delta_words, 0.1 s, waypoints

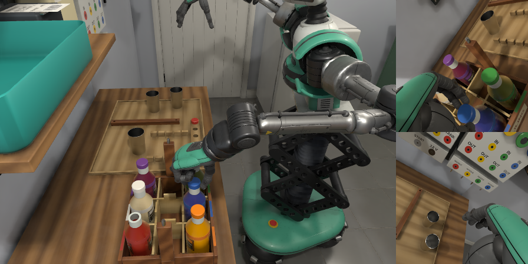R -10 270 1046, 0 100 0, -99 0 17, 96, tips 15 -12 123, 21 106 124, 4 106 125, -13 107 122, -28 104 102. L -10 467 455, 0 100 0, 89 -1 -45, 28, tips 15 -25 124, 24 -68 125, 6 -69 125, -10 -41 66, -22 -39 59. Base. Camera 641, 0 58 81, 100 0 0

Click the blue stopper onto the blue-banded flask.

R right 0 tipaway 0 L right 0 tipaway 0 close 19t500495500i500503500m500505500r500500499l500500500 B500500500
